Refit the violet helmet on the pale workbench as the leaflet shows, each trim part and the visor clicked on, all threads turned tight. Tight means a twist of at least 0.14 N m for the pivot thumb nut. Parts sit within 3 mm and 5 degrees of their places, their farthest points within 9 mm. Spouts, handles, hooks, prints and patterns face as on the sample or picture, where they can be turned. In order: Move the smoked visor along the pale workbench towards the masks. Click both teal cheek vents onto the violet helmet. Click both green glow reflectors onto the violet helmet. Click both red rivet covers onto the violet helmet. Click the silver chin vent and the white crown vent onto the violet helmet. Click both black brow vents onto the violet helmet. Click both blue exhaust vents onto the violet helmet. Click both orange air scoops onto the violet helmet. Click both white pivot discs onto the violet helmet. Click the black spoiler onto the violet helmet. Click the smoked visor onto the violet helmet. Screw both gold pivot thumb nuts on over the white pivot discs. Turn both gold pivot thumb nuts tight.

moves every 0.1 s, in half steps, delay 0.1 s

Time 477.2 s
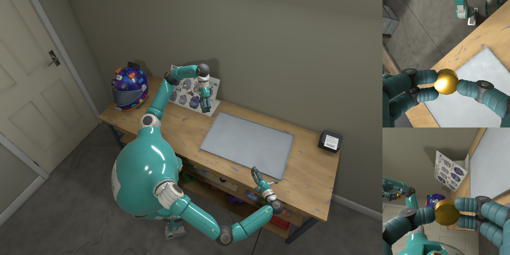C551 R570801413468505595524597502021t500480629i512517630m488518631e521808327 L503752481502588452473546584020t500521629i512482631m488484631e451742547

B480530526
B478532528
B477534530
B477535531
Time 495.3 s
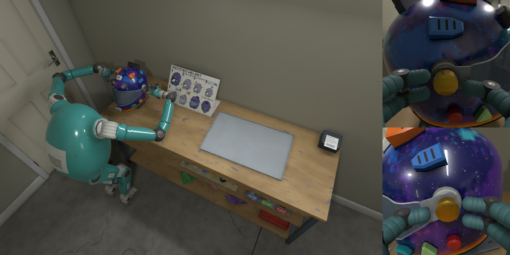C551 R396803591415503552552518583036t500473630i512526630m488526631e424821492 L333803626586501449449503414037t500528630i512474631m488474630e227785608

R500500500557500469500
R500500500534500483500
R500500500
hold
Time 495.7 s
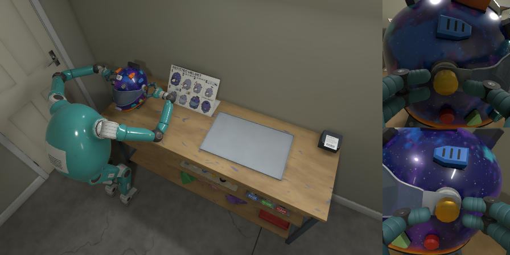C551 R396803591415500553551478583036t500473630i512526630m488526631e420826493 L333803626586501449449492414037t500528630i512474631m488474630e228785608

hold
Rt500505500i500496500m500495500 Lt500495500i500505499m500504500
Ri500495500 Lt500494500i500506499m500505500
Ri500495500m500495500
Rt500503500i500495500m500495500 Lt500497500i500505500m500505500
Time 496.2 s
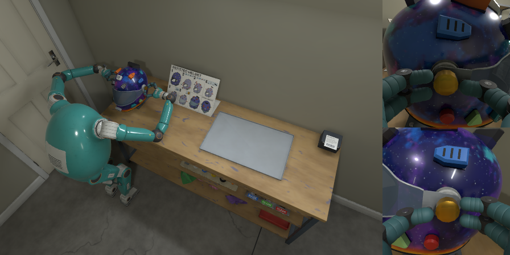C551 R396803591415500553551478583028t500477630i512523630m488522631e420826493 L333803626586501449449492414028t500523630i512478630m488477630e228785608

Ri500495500m500495500 Li500505500m500505500
Rt500502499i500495500m500495499 Lt500503500i500505500m500505500
Rt500503499i500498500m500499499 Li500500501m500505500
Rt500502498i500497498m500496498 Lt500496498i500503499m500502499
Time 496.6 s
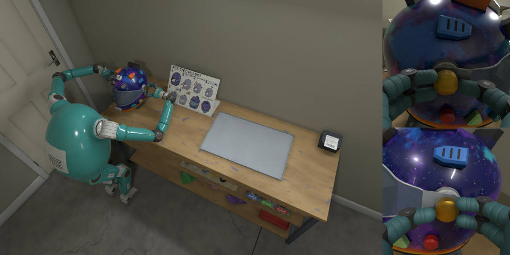C551 R396803591415500553552478583022t500479630i512519631m488519631e420826493 L333803626586501449449492414024t500523630i512482631m488482631e228785608

Rt500511494i500490495m500490495 Lt500486493i500510495m500509495
Rt500518488i500483490m500483491 Lt500479488i500516490m500515491
Rt500520487i500481489m500481489 Lt500479487i500518489m500518489
Rt500521487i500480489m500480489 Li500520489m500520489
Lt500479489
Lt500479488m500520488
R498500501496500501500i500479488 L501500497503500497500i500520488
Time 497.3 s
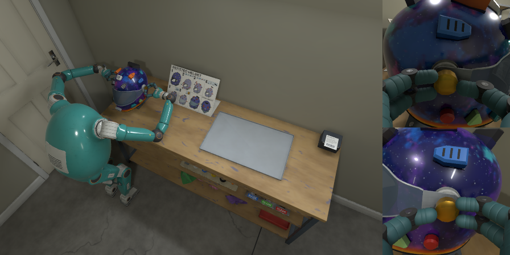C551 R396803591415500553551478583021t500481629i512519631m488518631e420826493 L333803626586501449449492414021t500520628i512483631m488482631e228785608

R498500501476500512500e511488494 L501500497523500486500
R498500501453500525500 L501500497548500472500
R497498499432500536500 L501500497571500461500
R497498499416500545500 L501500497587500451500
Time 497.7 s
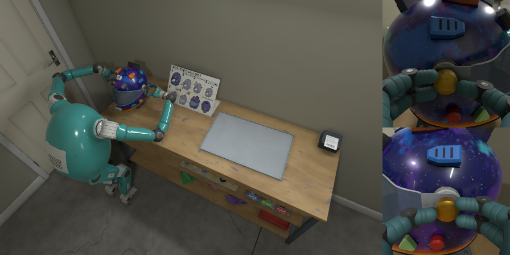C551 R396803591415502553553498585021t500481629i512519631m488518631e422823492 L333803626586501449449513415021t500520628i512482631m488481631e227786608

R496498501409500550500 L501500497594500447500
R496498501409500550500 L501500497594500447500
R496500501409502550500 L503500497596500446500
R496500499407502550500 L503500497596500445500
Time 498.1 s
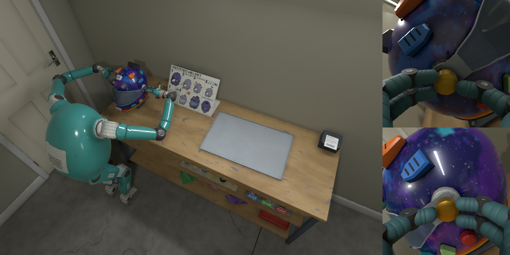C551 R396803591414505551541566563021t500481629i512519631m488518631e427817491 L333803626587503450467578447021t500520628i512483631m488481631e226790606

R496500499407500550500 L503500497594500445500
R496500499409500550500e518460503 L503498497594500447500
R496500499408500548500 L503498497596500446500
R496500499407500550500 L503498497596500445500
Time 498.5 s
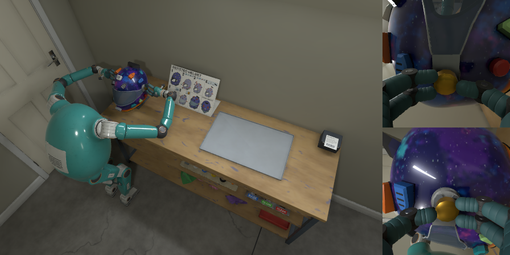C551 R397803591413506548508600503021t500481629i512519631m488518631e431810491 L333804626588504453504599514021t500520628i512483631m488481631e224797604

R496500499407500550500 L503498497596500445500
R496498499407500550500 L503498497596500445500
R496498499407500550500 L503498497596502445500t500480489i500520487m500521487
R496498499409500550500 L503498497596502446500
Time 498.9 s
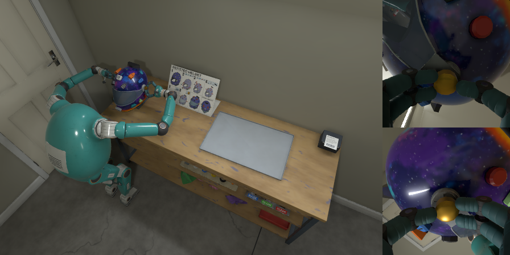C551 R397803591411505546477581446021t500481629i512518631m488518631e433803492 L333803626589501455534565569021t500520628i512483631m488481631e225805602

R496498499409500550500 L503498497596500446500
R496498499409498550500 L503498497596500445500
R496498499409498550500t500521487i500479486 L503500497594502445500
R496498499407500550500 L503500497596502446500
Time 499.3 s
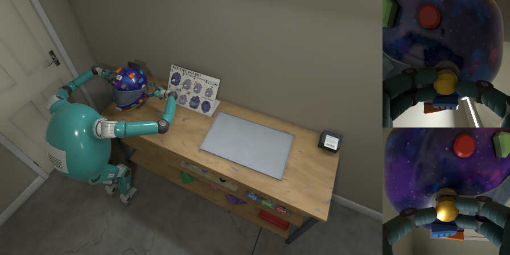C551 R397803591410501544456506410021t500480629i512518631m488518631e434799492 L333803626589498455544478587021t500520628i512483631m488481631e229814599

R496498499407500550500e509470495 L503500497596500446500
R496498499407500550500 L503500497596500445500
R496498499409500550500 L503500497596502446500
R496498499409498550500 L503500497594502447500
